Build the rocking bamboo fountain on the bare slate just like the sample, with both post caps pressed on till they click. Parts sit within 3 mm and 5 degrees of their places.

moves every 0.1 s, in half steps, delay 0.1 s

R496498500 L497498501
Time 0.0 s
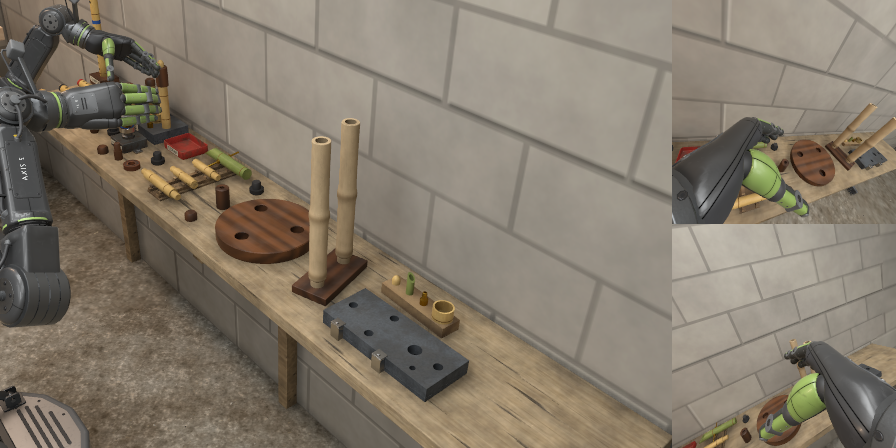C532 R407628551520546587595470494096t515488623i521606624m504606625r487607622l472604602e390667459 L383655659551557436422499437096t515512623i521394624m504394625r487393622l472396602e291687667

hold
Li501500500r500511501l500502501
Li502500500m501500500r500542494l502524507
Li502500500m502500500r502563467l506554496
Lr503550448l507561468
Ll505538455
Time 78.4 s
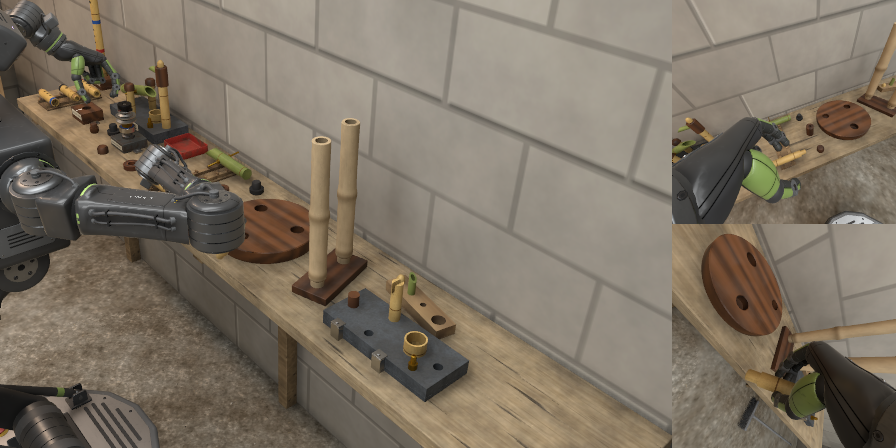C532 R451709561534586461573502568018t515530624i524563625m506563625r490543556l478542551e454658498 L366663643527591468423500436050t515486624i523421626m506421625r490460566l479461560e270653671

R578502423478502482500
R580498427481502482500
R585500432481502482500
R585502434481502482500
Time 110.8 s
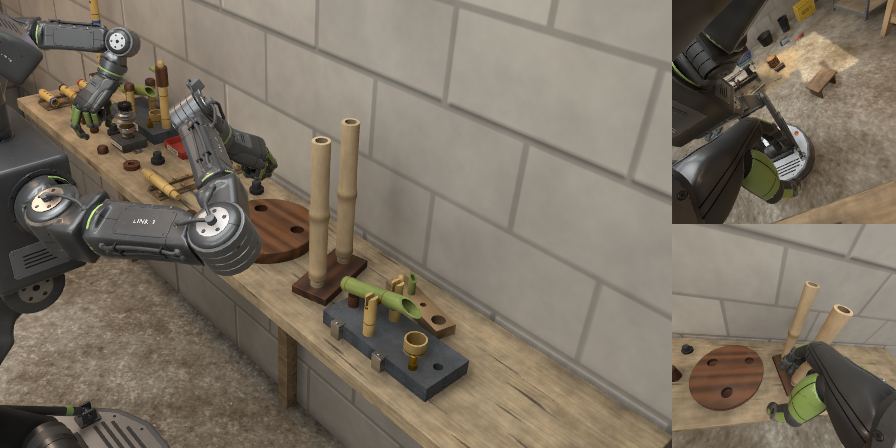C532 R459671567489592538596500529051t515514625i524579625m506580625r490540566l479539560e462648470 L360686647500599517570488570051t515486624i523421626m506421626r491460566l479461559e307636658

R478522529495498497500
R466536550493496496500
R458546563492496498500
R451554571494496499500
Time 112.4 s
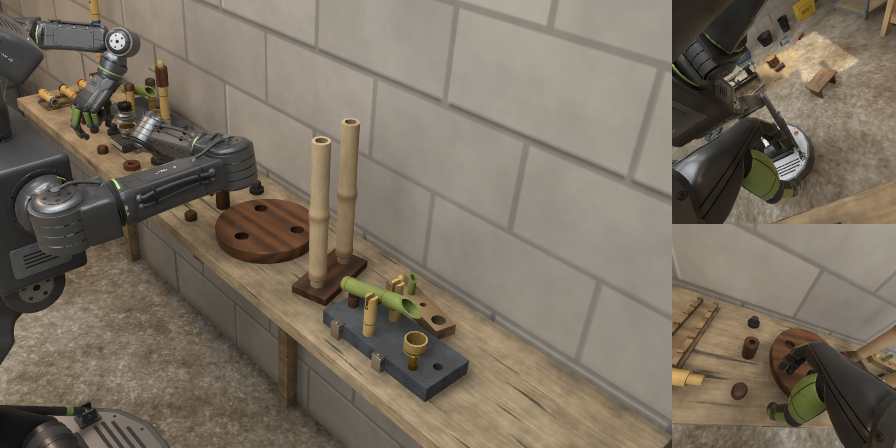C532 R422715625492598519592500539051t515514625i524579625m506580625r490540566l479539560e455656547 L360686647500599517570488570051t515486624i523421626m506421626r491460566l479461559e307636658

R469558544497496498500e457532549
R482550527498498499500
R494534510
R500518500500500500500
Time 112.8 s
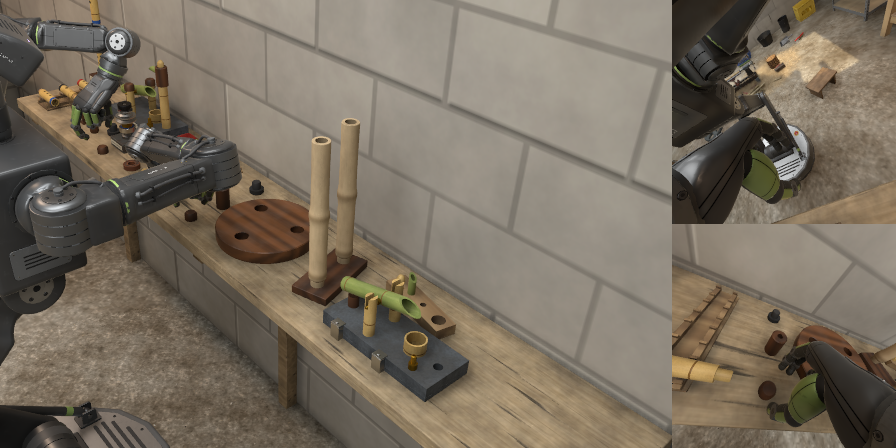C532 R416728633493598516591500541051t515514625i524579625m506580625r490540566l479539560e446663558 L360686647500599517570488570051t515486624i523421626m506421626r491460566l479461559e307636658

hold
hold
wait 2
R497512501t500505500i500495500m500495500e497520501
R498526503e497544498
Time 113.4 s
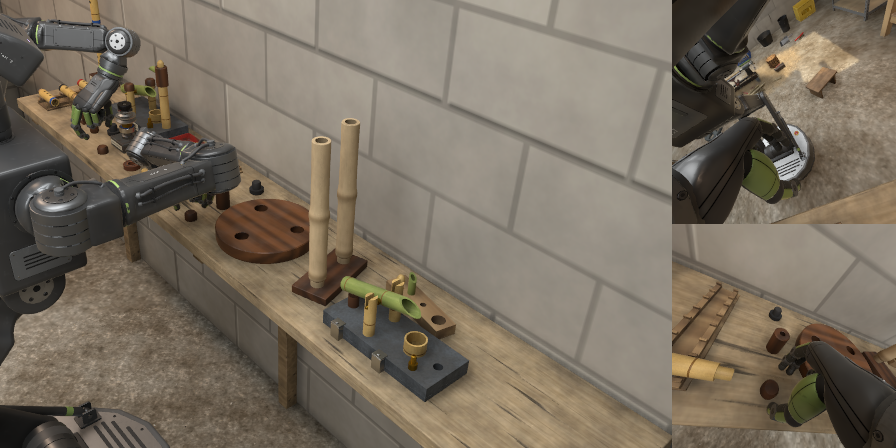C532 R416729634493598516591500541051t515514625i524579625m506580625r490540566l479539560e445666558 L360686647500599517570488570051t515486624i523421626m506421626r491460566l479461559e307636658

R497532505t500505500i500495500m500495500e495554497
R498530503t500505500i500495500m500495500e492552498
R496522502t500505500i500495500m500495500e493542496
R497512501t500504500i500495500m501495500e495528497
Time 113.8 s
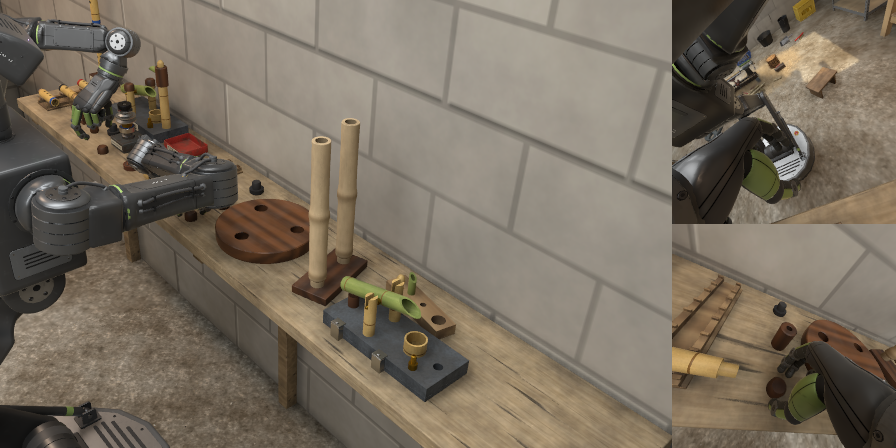C532 R416736635493599516591500541039t515520625i524573625m506573625r490540566l479539560e444675558 L360686647500599517570488570051t515486624i523421626m506421626r491460566l479461559e307636658

R499504497t500505500i500495500m501495500
Rt500505500i500495500m500495500
Rt500505500i500495500m500495500
Rt500502499i500499500m500499500
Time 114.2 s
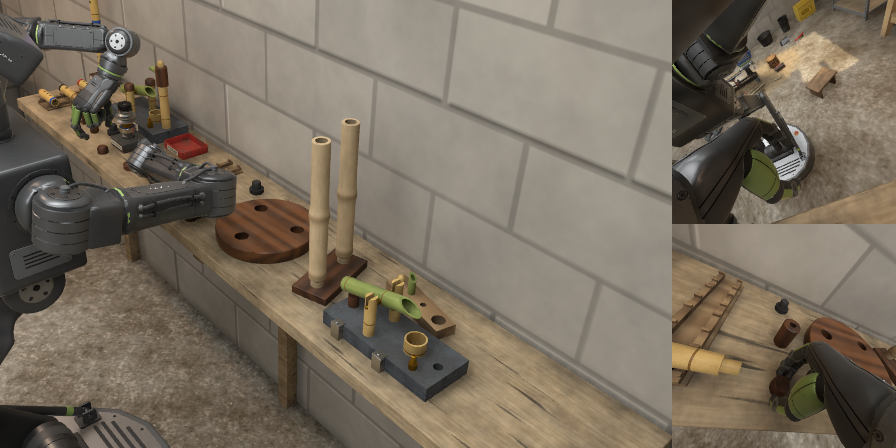C532 R415737635493598516591500541028t515525625i524567626m507568625r490540566l479539560e443678557 L360686647500599517570488570051t515486624i523421626m506421626r491460566l479461559e307636658

Rt500508498i499497499m500497499r500500499l500500499
Rt501515496i499495498m499495498r500500497l501500497
Rt501517495i499493497m499493497
Rt501516496i499493498r500500497l501501497
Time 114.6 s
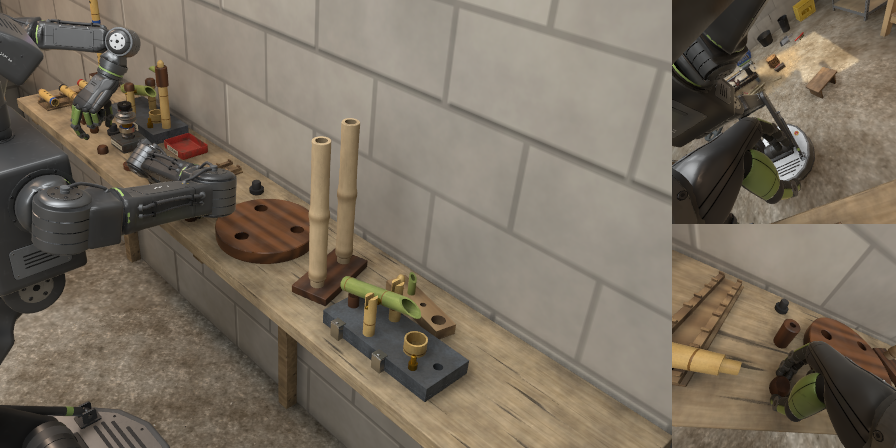C532 R415737635493598516591500541026t515526624i524566625m506567625r490540565l479539559e443678557 L360686647500599517570488570051t515486624i523421626m506421626r491460566l479461559e307636658

Ri499492498m500492497r500500497l501500497
Rl500500498
R499496497r500500497l500500498
R499478497
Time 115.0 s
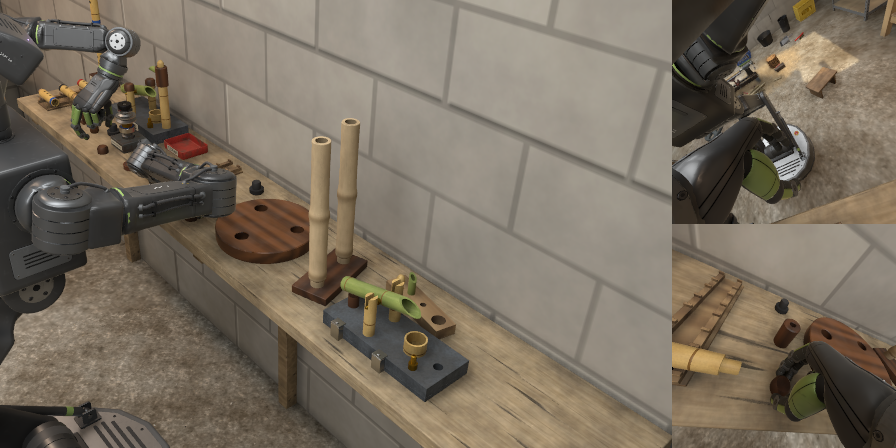C532 R415738635493599516591500541025t515527624i524566625m506567625r490540561l479539555e443678557 L360686647500599517570488570051t515486624i523421626m506421626r491460566l479461559e307636658

R500454496502500501500r500501497l500501498
R504430486503502502500
R506414474506506501500e522460487
R510406459512510503500r499501499l500501498e530458476
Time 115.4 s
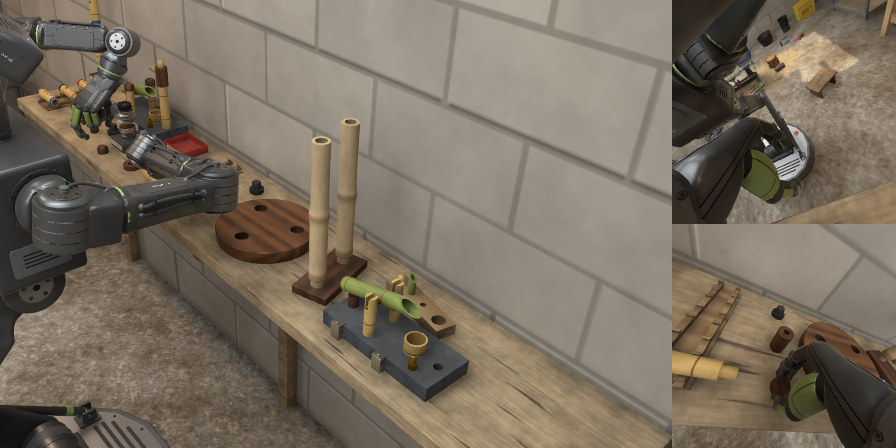C532 R415729634492598517592500540025t515527624i524566625m506567625r490541558l479540553e445675556 L360686647500599517570488570051t515486624i523421626m506421626r491460566l479461559e307636658

R514406448516514505500e537464464
R522412436517516507500e541468454
R526416429518516508500r500501499
R530422425519516507500e543460439
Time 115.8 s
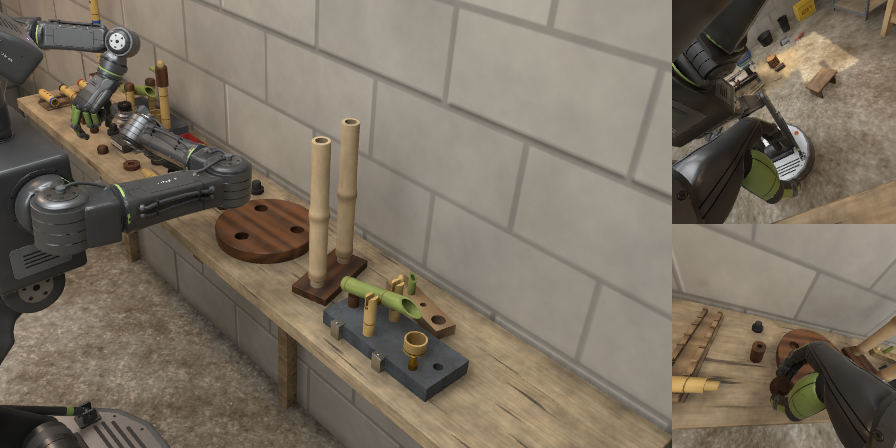C532 R418710624492596528595499531025t515527624i524566625m506567625r490542557l478541551e453666549 L360686647500599517570488570051t515486624i523421626m506421626r491460566l479461559e307636658

R537426422518518506500e541442431
R541432419515518506500e537430422
R542438418514518508500e535448414
R547442416514518508500e534472404
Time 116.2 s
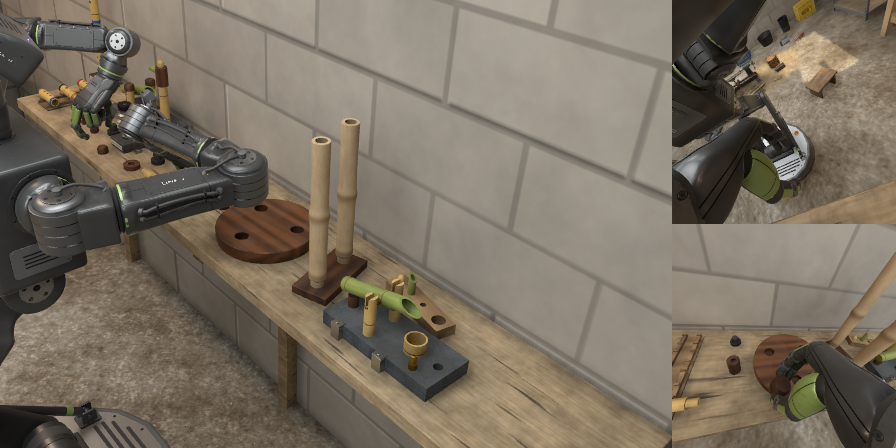C532 R426694609492591542598500519025t515527624i524566625m506567625r490542556l478541551e462656534 L360686647500599517570488570051t515486624i523421626m506421626r491460566l479461559e307636658

R553446415511516509500e529488396
R556452417511516509500e520490391
R559456416509516508500
R563460417508514507500
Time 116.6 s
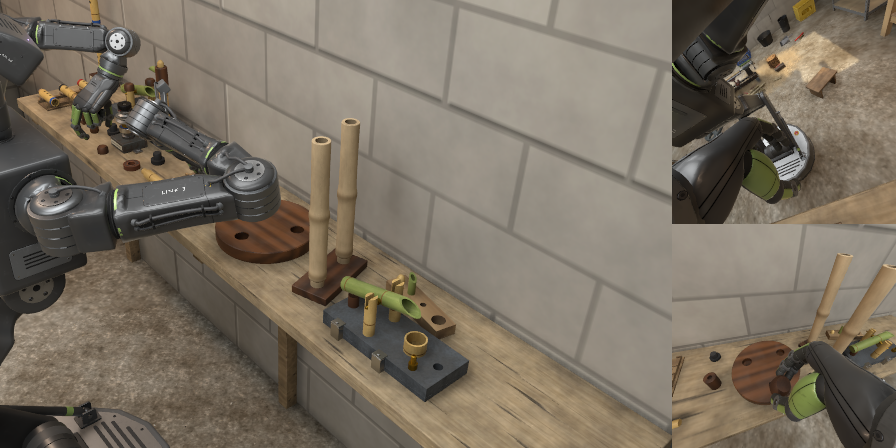C532 R437682591492586551600505507025t515527624i524566625m506567625r490542556l478541551e468651512 L360686647500599517570488570051t515486624i523421626m506421626r491460566l479461559e307636658

R565464418508514507500
R568468420505514508500
R572472422503514506500
R574478425501512505500
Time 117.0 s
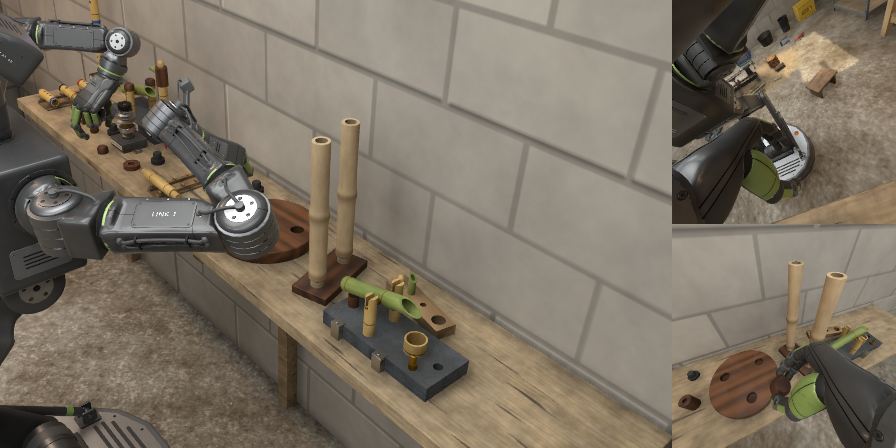C532 R451675574493582557599510497025t515527624i524566625m506567625r490542556l478541551e467653485 L360686647500599517570488570051t515486624i523421626m506421626r491460566l479461559e307636658

R576482426500512504500
R579484428499512506500
R583488431497512505500
R585494434495512504500
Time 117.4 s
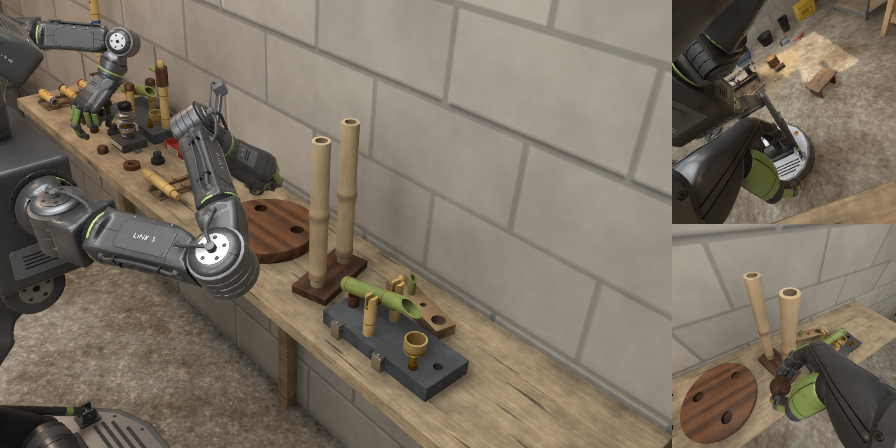C532 R467671558495582557598515488025t515527624i524566625m506567625r490542556l478541551e460656464 L360686646500599517570488570051t515486624i523421626m506421626r491460566l479461559e307636658

R585498439492510502500
R586504444490508501500
R592508447488510500500
R591514452487510499500
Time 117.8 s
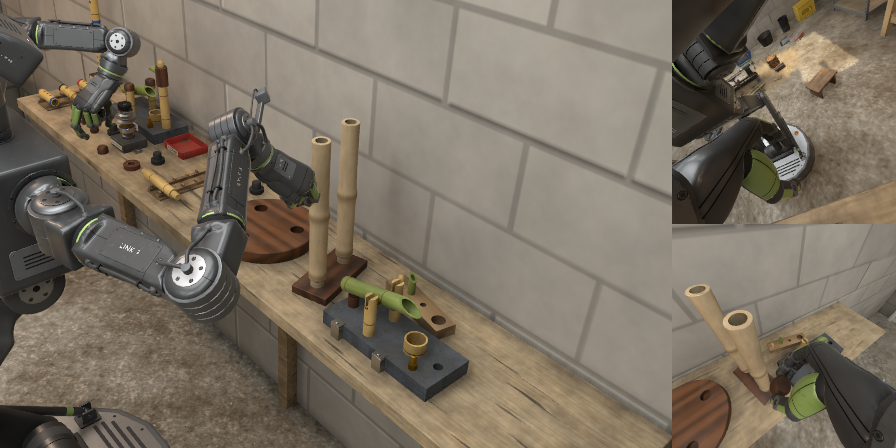C532 R489671543497585553597516480025t515527624i524566625m506567625r490542556l478541551e454658454 L360686646500599517570488570051t515486624i523421626m506421626r491460566l479461559e307636658

R593520457484508500500
R594526463482506499500
R592532471479506497500e513498522
R589540478478506494500
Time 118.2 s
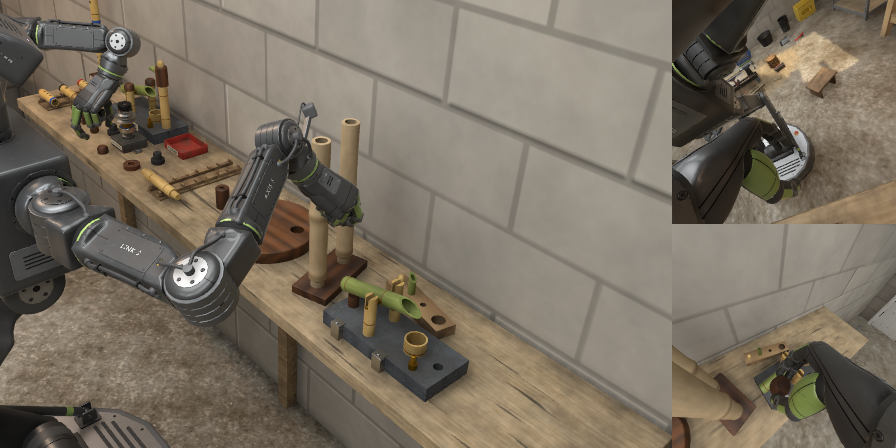C532 R507675534499590543595514473025t515527624i524566625m506567625r490542556l478541551e455659455 L360686646500599517570488570051t515486624i523421626m506421626r491460566l479461559e307636658

R588546485476506493500
R583558493472504493500
R574566500473504491500
R558570509477502491500
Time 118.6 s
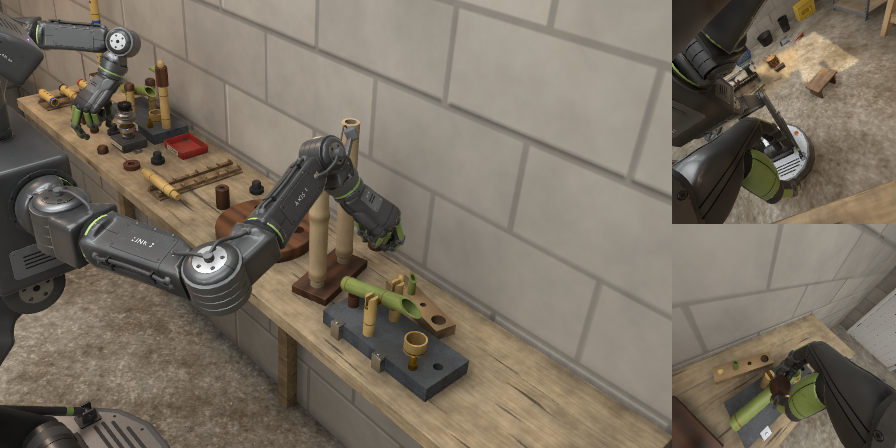C532 R527686529503596526595506468025t515527624i524566625m506567625r490542556l478541551e460660463 L360686646500599517570488570051t515486624i523421626m506421626r491460566l479461559e307636658

R539568509483502493500
R519554507491500495500
R507538504
R501518503
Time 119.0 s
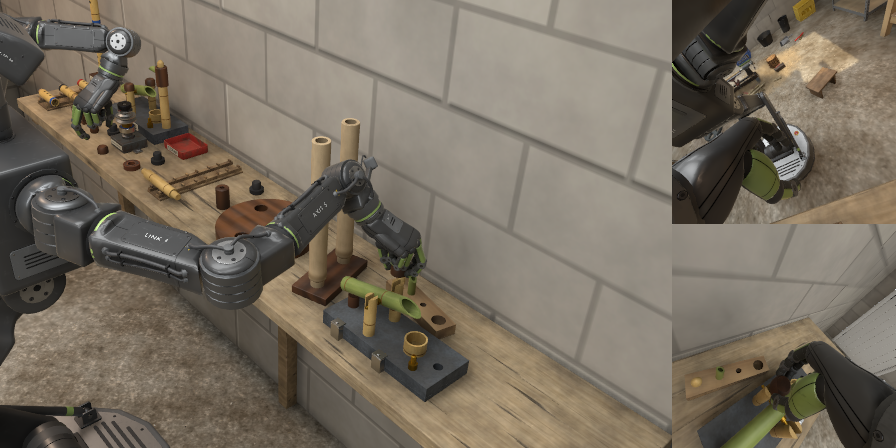C532 R537701530507599514594498467025t515527624i524566625m506567625r490542556l478541551e463663470 L360686647500599517570488570051t515486624i523421626m506421626r491460566l479461559e307636658

hold
hold
R497498501
R497498501
hold
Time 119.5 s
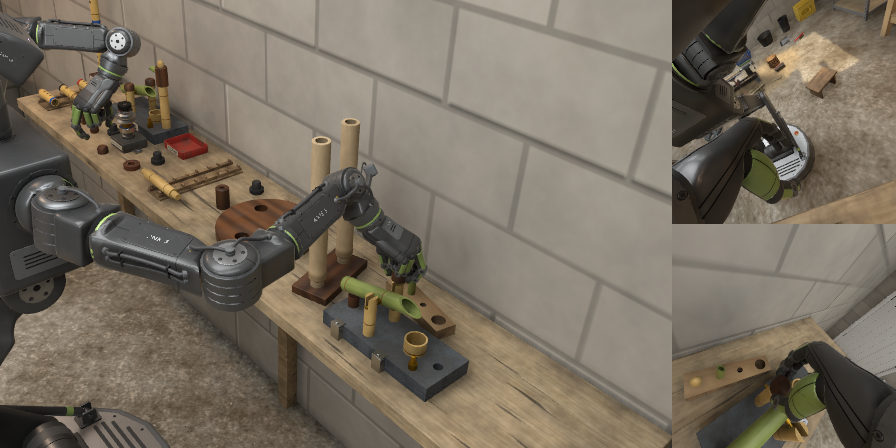C532 R537704530507599514594497467025t515527624i524566625m506567625r490542556l478541551e463664470 L360686646500599517570488570051t515486624i523421626m506421626r491460566l479461559e307636658

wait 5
R496496502
hold
hold
hold
R497498501
R497502501
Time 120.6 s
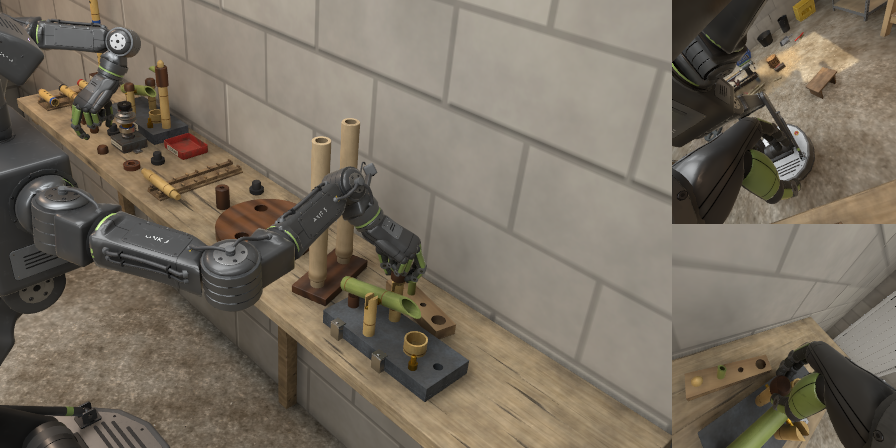C532 R537704531508599514594497467025t515527624i524566625m506567625r490542556l478541551e463664471 L360686646500599517570488570051t515486624i523421626m506421626r491460566l479461559e307636658

R496506500
R496506500499500497500
R497506501
R497506501
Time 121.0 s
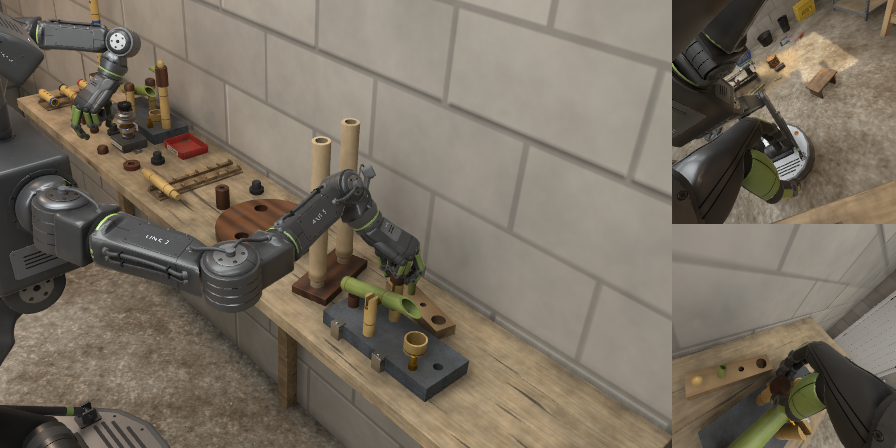C532 R537705531509599514594496467025t515527624i524566625m506567625r490542556l478541551e463665470 L360686646500599517570488570051t515486624i523421626m506421626r491460566l479461559e307636658

R497506501
R498506499
R498506499
R498506499
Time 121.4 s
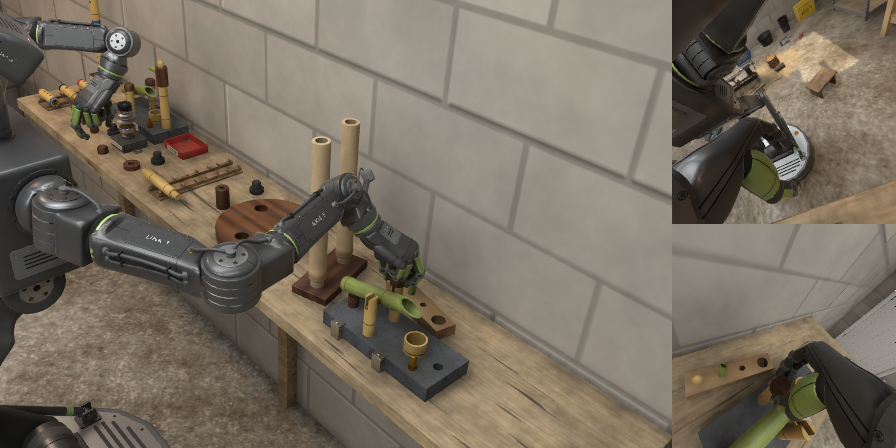C532 R537707531509599514594496467025t515527624i524566625m506567625r490542556l478541551e463665470 L360686646500599517570488570051t515486624i523421626m506421626r491460566l479461559e307636658

R498506499
R498506499
R497504501
hold
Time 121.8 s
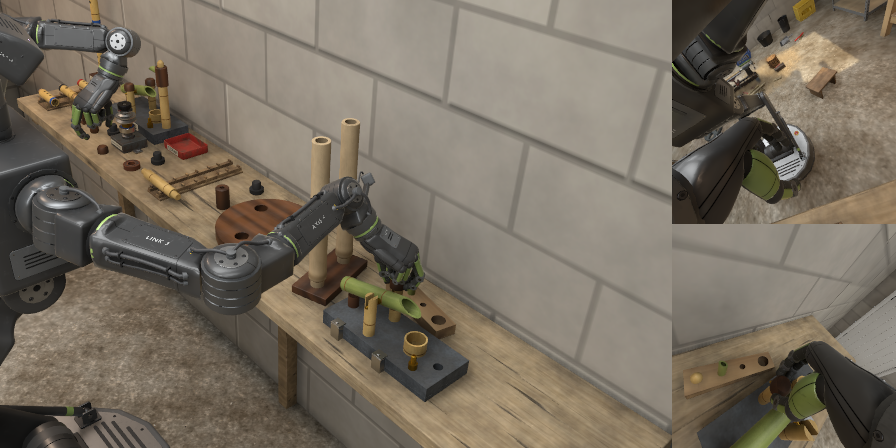C532 R537709531509599514594496467025t515527624i524566625m506567625r490542556l478541551e463666470 L360686646500599517570488570051t515486624i523421626m506421626r491460566l479461559e307636658

hold
Rt500508498i499496499m500496498
R498498499t500499500i500499500m500499500
R498496499t500498500i500502500m500502500
R498494499t500496500i500504500m500504500
R497488501496500502500i500504500
